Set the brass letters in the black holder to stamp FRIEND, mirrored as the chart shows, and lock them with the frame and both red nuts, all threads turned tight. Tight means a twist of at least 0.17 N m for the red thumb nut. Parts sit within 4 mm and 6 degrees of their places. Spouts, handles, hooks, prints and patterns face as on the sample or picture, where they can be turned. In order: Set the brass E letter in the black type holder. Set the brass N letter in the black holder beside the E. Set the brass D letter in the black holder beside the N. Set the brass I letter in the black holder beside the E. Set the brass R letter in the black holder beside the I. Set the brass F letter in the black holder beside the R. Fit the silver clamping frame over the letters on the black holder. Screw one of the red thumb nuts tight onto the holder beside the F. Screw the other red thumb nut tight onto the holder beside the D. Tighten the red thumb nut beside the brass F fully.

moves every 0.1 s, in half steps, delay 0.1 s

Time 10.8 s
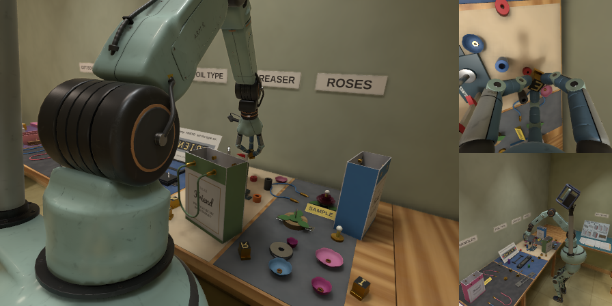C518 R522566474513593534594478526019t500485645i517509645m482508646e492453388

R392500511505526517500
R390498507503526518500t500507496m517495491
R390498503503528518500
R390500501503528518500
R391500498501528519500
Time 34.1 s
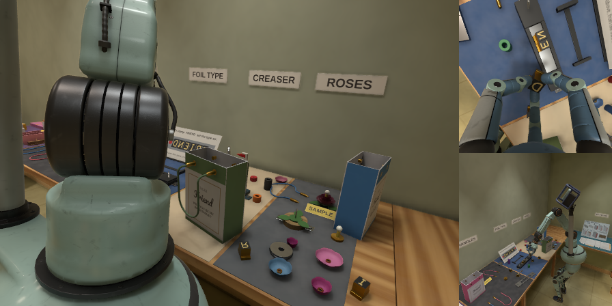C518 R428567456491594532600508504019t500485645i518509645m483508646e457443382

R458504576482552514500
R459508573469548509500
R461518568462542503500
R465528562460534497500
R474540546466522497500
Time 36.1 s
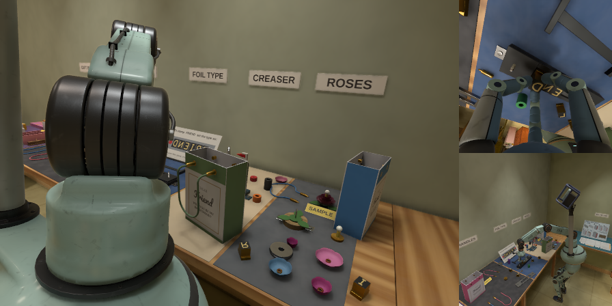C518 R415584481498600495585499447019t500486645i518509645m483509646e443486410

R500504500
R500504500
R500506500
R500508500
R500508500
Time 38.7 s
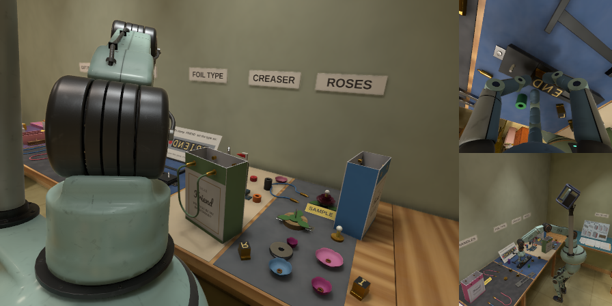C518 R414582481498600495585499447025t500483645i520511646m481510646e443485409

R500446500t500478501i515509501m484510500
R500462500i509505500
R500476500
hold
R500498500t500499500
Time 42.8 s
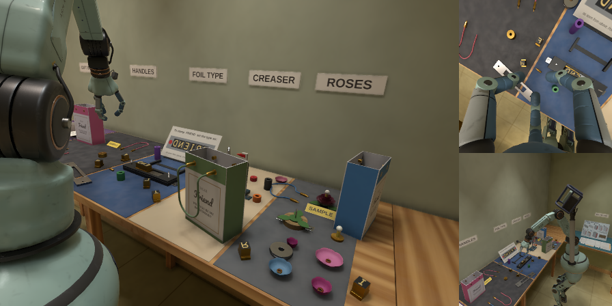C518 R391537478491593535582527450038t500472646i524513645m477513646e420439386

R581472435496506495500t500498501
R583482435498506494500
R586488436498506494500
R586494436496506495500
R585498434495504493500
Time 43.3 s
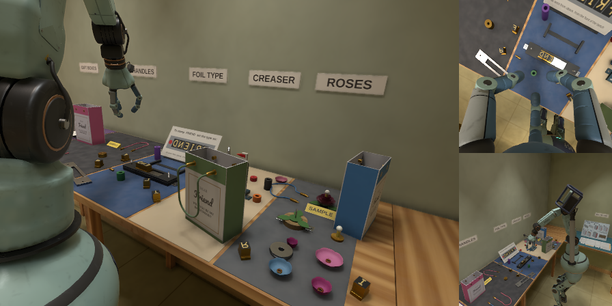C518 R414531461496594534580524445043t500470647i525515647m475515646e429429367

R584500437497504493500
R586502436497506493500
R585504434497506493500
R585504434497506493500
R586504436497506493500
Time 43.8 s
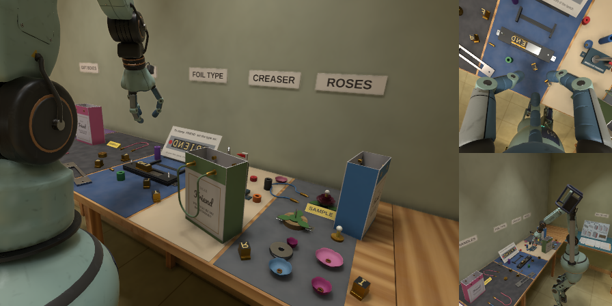C518 R440532441503594533578518441043t500470647i525515647m475515646e434424348

R586504436495506493500
R586504436494508492500
R587504433494508492500
R585502434496506491500
R586502436494506492500
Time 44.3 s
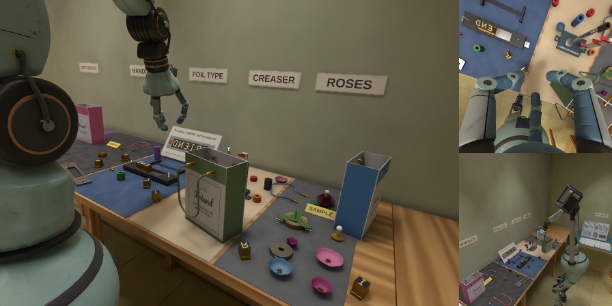C518 R463532423511595530576511436043t500470647i525515647m475515646e431423338

R586504436494506492500
R588504437494506492500
R588504435494506490500
R588504435492508490500
R586502436492508492500
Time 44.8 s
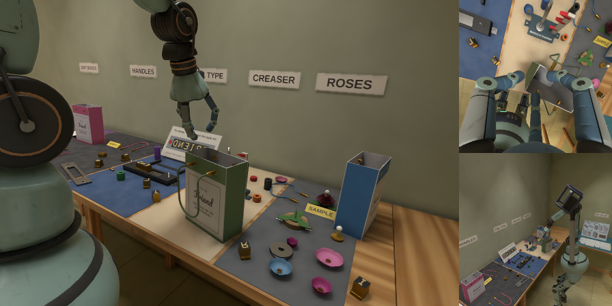C518 R485533407519595525573504432043t500470647i525515647m475515646e428423337

R587502438492506492500
R588504437492506492500
R588504437492506492500
R590504434492506492500
R588504437493506494500
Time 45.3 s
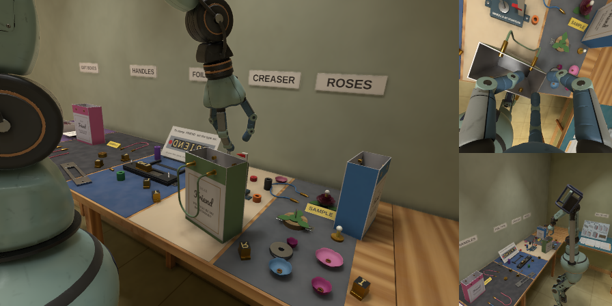C518 R508534389525595518569496428043t500470647i525515647m475515646e430423342

R588504437491508495500
R590504436491508495500
R590506434493506494500
R588512435494506496500
R588518437494506496500
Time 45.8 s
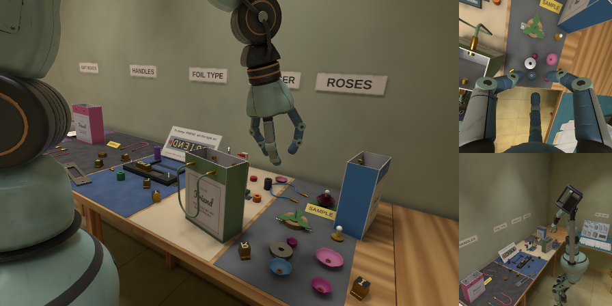C518 R532535371530595511564489424043t500470647i525515647m475515646e442425347

R587524438494506496500
R583534439494506496500
R582546442494504496500
R573560448497504497500
R565572453497504499500
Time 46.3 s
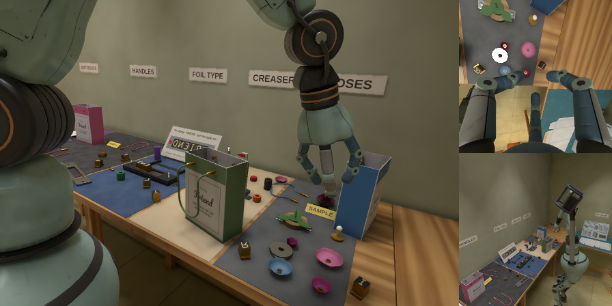C518 R554545354532594505560484422043t500470647i525515647m475515646e463431348

R554584462497504503500
R540590472498502505500
R525580483498502505500
R513568490500500504500
R506548498502500504500
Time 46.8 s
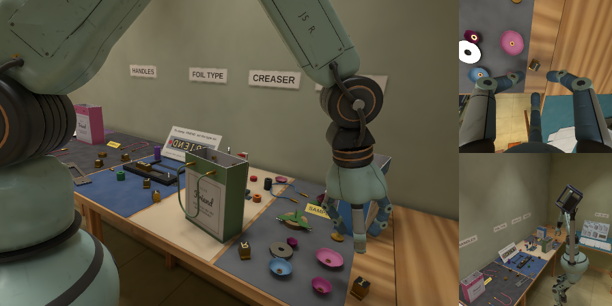C518 R565568345528596503559485421043t500470647i525515647m475515646e487445346

R502534499
R500518500
hold
hold
hold
R509506501499500503500t500503499i497498499m502499499
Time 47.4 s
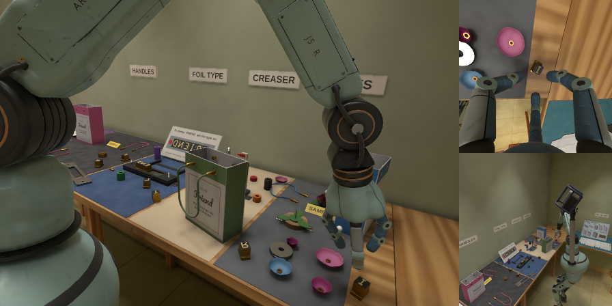C518 R566573345527596504559486420043t500470647i525515647m475515646e490448346

R517514499498500510500t500507498i492495497m508495497
R523528499498498520500t500503499i497498499m503498499
R527538497496498528500t500506499i492496498m508496498
R523546497495500530500t500497501i504502502m496502502
R513548499496500528500
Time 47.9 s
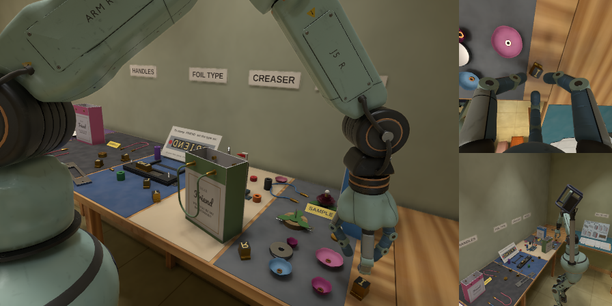C518 R570579345511599501561494421028t500477645i518511645m481511644e501460346

R504546500499500518500m495503502
R502538499
R500528500
R500516500
R500506500
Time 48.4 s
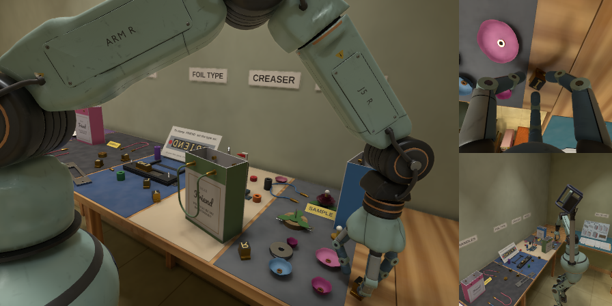C518 R571589345500600500562500421039t500472646i524514647m476514646e507468346

R500502500
hold
hold
Rt500505500i495497500m505497500
Rt500510500m509495500
Rt500507501i495497500m504497500
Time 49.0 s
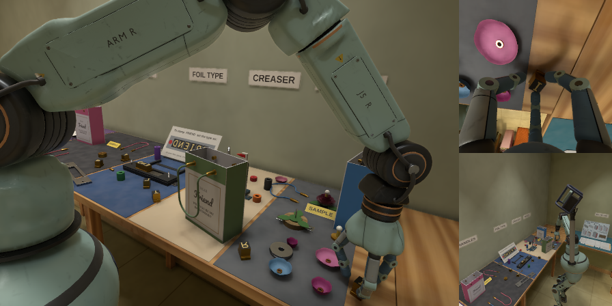C518 R571590345500600500562500421034t500475646i522513647m478513647e507469346

Rt500504500i495497500m505497500
Rt500500499i497499499m503499499
Rt500504497i493496496m508496496
Rt500508496i487493493m514493493
Rt500511495i484492491m517491491
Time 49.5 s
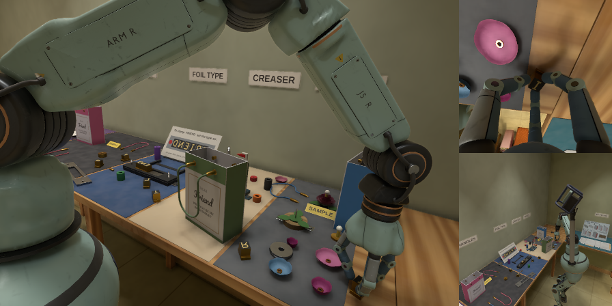C518 R571590345500600500562500421022t500483645i519509646m482509646e507469346

Ri484493492
Rt500507497m516493492
hold
R500496500
R500486500
R500470500
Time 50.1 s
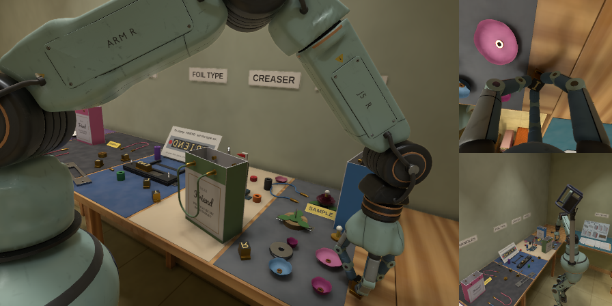C518 R571590345500600500562500421019t500485644i518508646m483507646e507469346

R498446501499500498500
R496426502499498492500
R492410506501494476500
R484404509503488460500
R476400515501480456500
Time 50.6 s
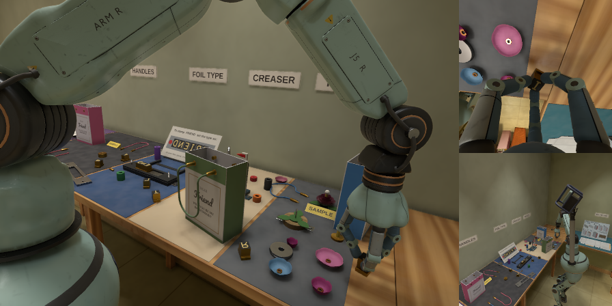C518 R571574345509600500563494423019t500485644i518508646m483507646e498456346

R472400521498474464500
R467406529494466481500
R459410537490458496500i484495493m516495492
R451420544487454501500
R444428552487452501500
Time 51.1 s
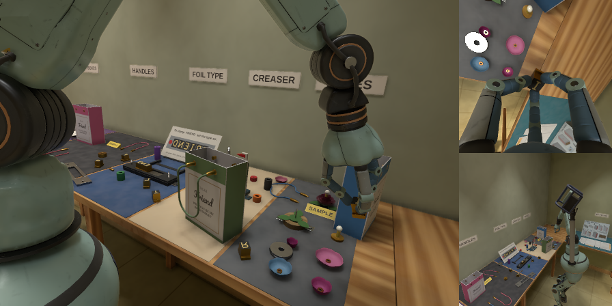C518 R563548352534594505578474443019t500485644i518508646m483507646e472436347

R438440559487450501500
R431452564489450500500
R426464568489450500500
R425474568489450500500
R423484569491450499500
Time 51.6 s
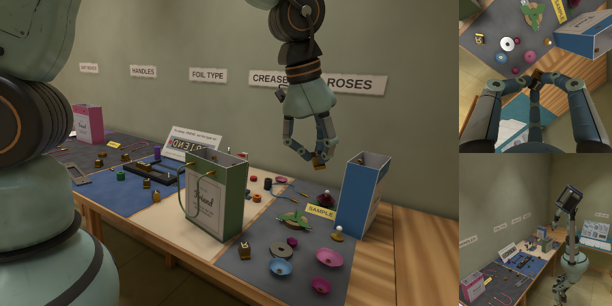C518 R543532370532594509595469493019t500485644i518508646m483508646e449427349

R423490569493450499500
R422496572493448499500
R423502569493450499500
R423506569493450499500
R422506572493448499500
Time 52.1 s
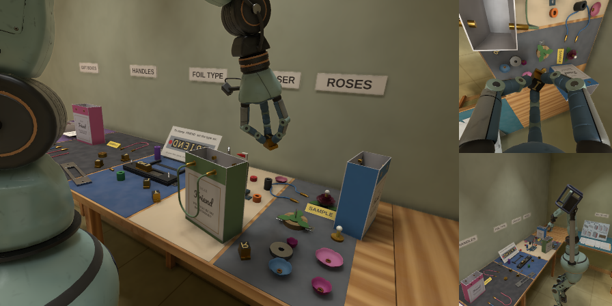C518 R523530388529594515588467535019t500485644i518508646m483508646e439424347

R422506572495448498500
R422506572495450498500i483495492m517495492
R424504571495450498500
R424506571497448497500
R422506572497448497500
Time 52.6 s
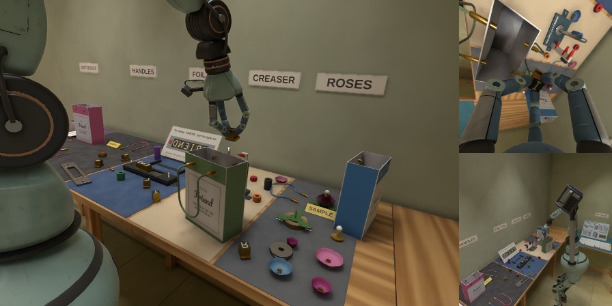C518 R502532407523595522560469574019t500485644i518508646m484508646e434424345

R420506573496448495500
R422504572496450495500
R422506574498450496500
R422506574498448494500
R422506572498448494500
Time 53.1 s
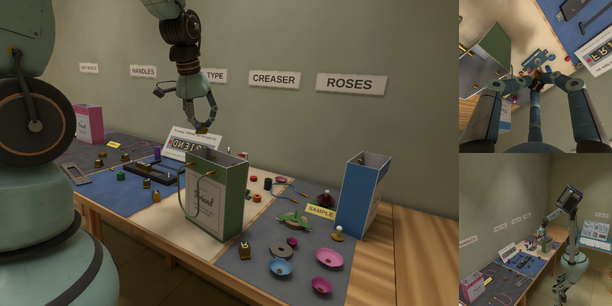C518 R480533427516595527517470594019t500485644i518508646m484508646e435424347

R422508572498448494500
R424512571500450494500
R424518571500450494500
R424524571499450492500
R425532570499450492500
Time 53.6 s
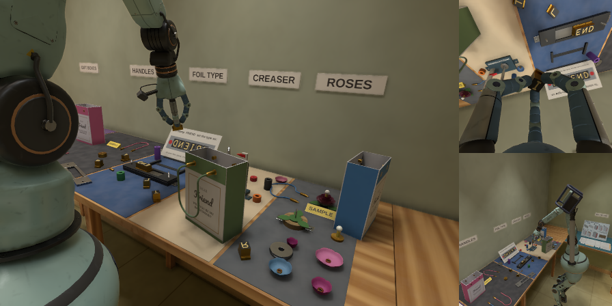C518 R459536446509595531469473591019t500485644i518508646m484508646e437426357

R426542568501450491500
R433554563501450491500
R440564558500452489500
R447578550492458492500
R455588543482464494500m518496491
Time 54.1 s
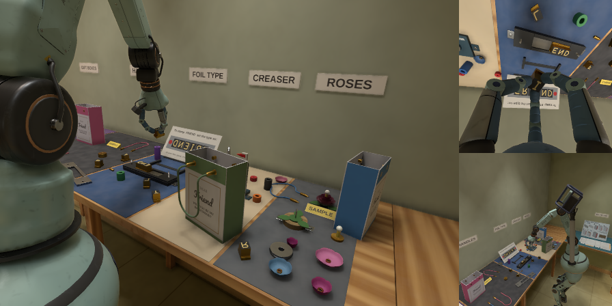C518 R440549464504594533429479567019t500485644i518508646m484508646e435433376

R468594533467474499500
R480592524456482499500i482496491
R489580515461488501500i482496492
R494568507475494502500
R500548500489498500500
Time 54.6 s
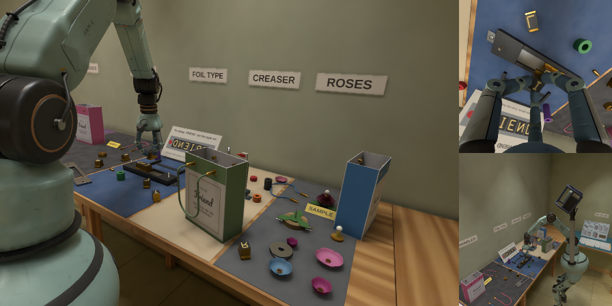C518 R431575471500600501414499552019t500486644i518509646m484509646e433456406

R502530499
R500514500
hold
R500500500
hold
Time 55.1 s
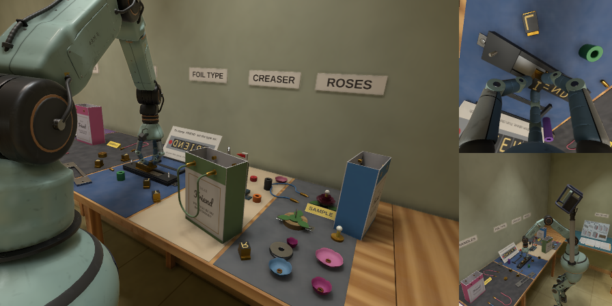C518 R431581471500600499414501552019t500486644i518509646m484509646e433459408

hold
R498502501500502500500
R497504503t500505498
R497506503502502499500
R496506502502502499500m518495491
R496508502502502499500i481495491
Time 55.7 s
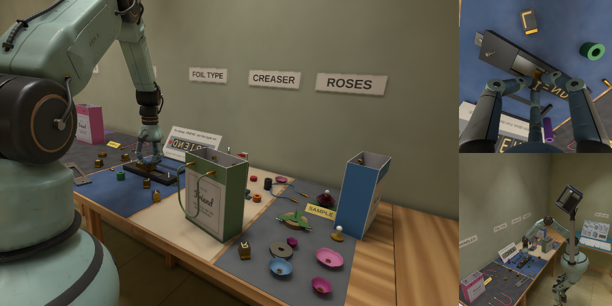C518 R431582472501600499415501553019t500485644i518509646m484509646e433460408

R496508502502502499500
R498506501
R500504500
R500504500
R500504500i482496491
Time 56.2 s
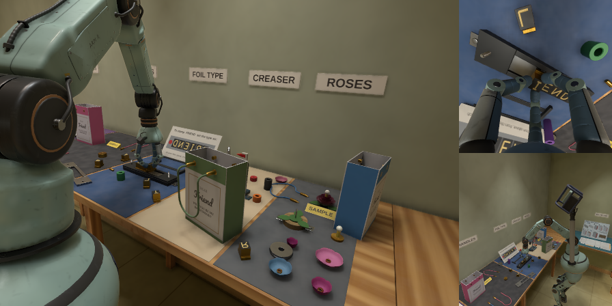C518 R430584472501600500416501554019t500485644i518509646m484509646e432461409

R500504500
R500506500
R500508500
R500508500
R500506500
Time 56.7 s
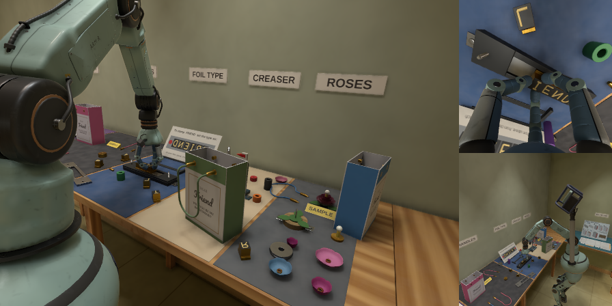C518 R430586472501600500416501554019t500485644i518509646m484509646e432462410

R500506500
Ri482496492
hold
R500500500
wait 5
Rt500502499i490498496m509498496
R500498500500502500500t500499500i499500500m501500500
R500490500t500498500i502501500m498501500
R502476499t500496500i503502500m497502500
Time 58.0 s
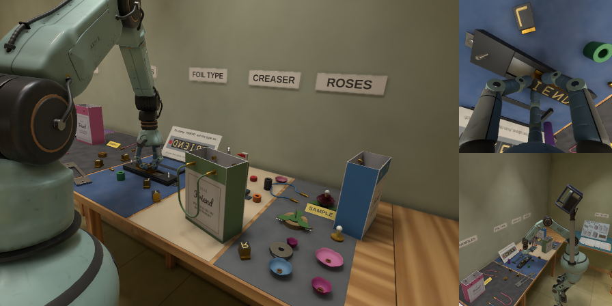C518 R430586472501600500416501554021t500485644i519510646m483509646e432462410

R504448498t500490501i507505500m493505500
R510428494504502500500t500490501i506504500
R528422479522508500500t500492501i503503500
R549426466537518500500t500495501
R563438458542530502500m499501500
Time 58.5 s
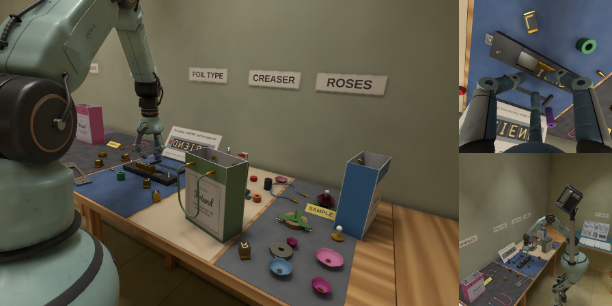C518 R433572470501600507418497557039t500474645i525514646m476514646e434451401

R568452456538540503500
R573464456524552505500
R573470456509560511500
R572474459504562514500
R572474459502562514500
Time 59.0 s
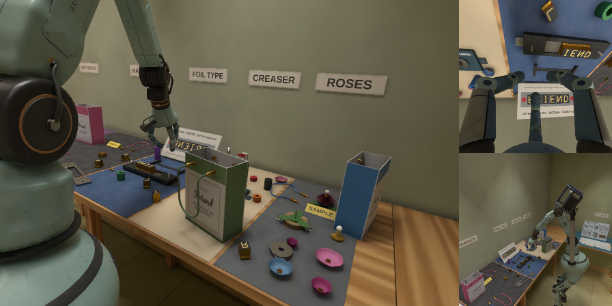C518 R452559459506594533448475582042t500471646i525515646m475515646e440436380

R570474460504562514500
R570474460504564514500
R570474460504564514500
R573474461504564516500
R573474461506564515500
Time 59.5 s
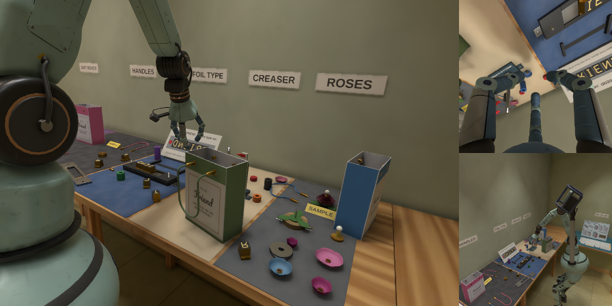C518 R472552448512594531507468594042t500471646i525515646m475515646e443432370

R573474461507564512500
R572474459505564513500
R570474460507562512500
R569474458507564512500
R568476456506564510500
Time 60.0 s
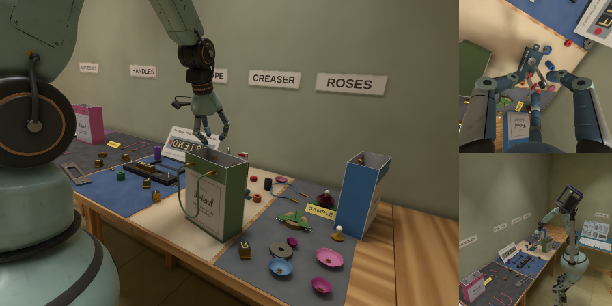C518 R492544437517594529563467570042t500471646i525515646m475515646e445429363

R568474454508564510500
R567472452509564511500
R563472448509564511500
R557474446508562510500
R551474440510562509500
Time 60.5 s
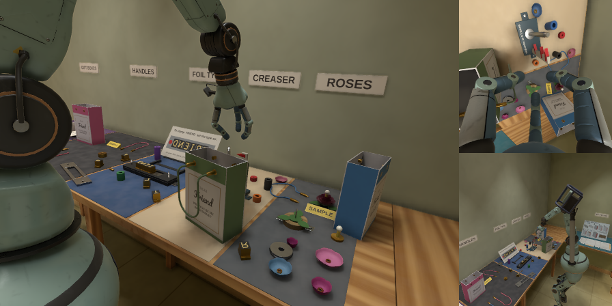C518 R510537424522594524595473518042t500471646i525515646m475515646e446428358

R544472434511564511500
R532474426511564511500
R517476421510564509500
R501480419510564509500
R489484418510564509500
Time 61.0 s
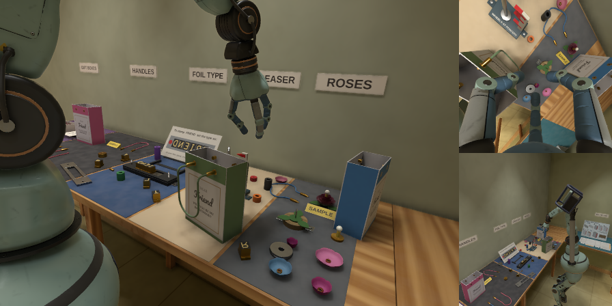C518 R520530404526594520589484458042t500471646i525515646m475515646e442426350

R485496417511562511500
R483510418513562510500
R485526422512564508500
R486542430512564508500
R487558443512564508500
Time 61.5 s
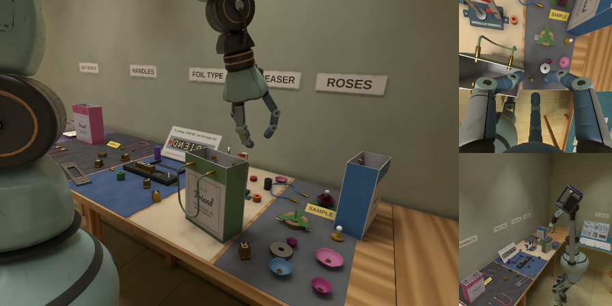C518 R517531382528595516550499413042t500471646i525515646m475515646e432423344

R489568453513564510500
R493576462512562512500
R496584469509558516500
R498592479504550524500
R501592487502540532500
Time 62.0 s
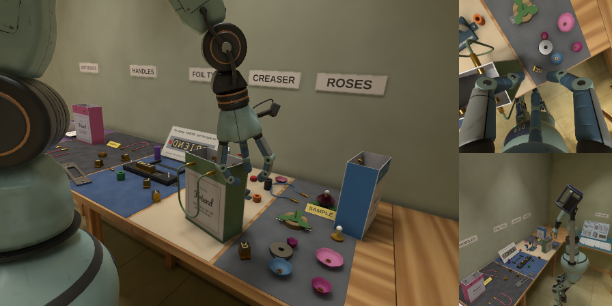C518 R514553369523597510487513402042t500471646i525515646m475515646e448427349

R501582491501526528500
R500570494501514517500
R499550498501506508500
R499530498
R500512500500500500500
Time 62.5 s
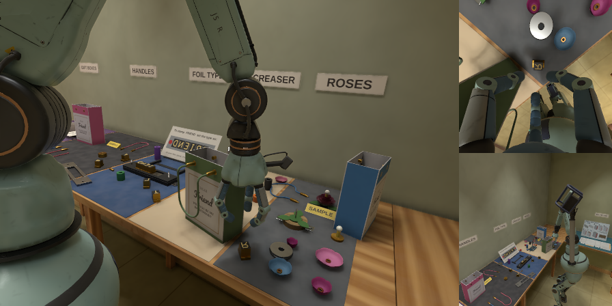C518 R514572367506599508468510406042t500471646i525515646m475515646e467434354

hold
R500500500
hold
R500502500
R500508500t500503499i496497499m505497498
R502518499t500499500i501500500m500499500
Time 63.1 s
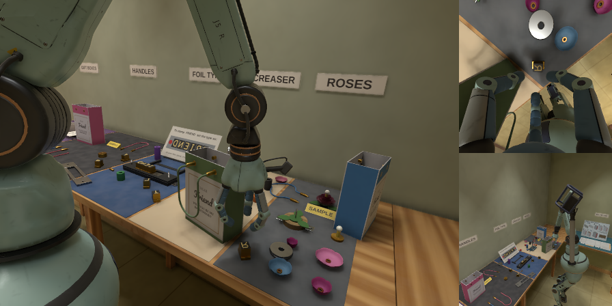C518 R514573367507599508468510406040t500472646i524514646m476514646e468435355

R504534498500502500500t500504499i495497498m506497498
R504546498t500498501i501501501m499501501
R504552498t500503500i495497499m505498499
R502548499t500498501i502501501m498501501
R500540500500502500500t500500501i502501501m497501501
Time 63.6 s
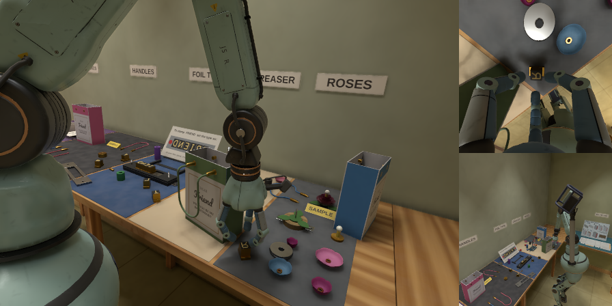C518 R515584366506599508467510406034t500473646i522512645m479512645e476440357

R500530500
R500520500
R500512500
hold
hold
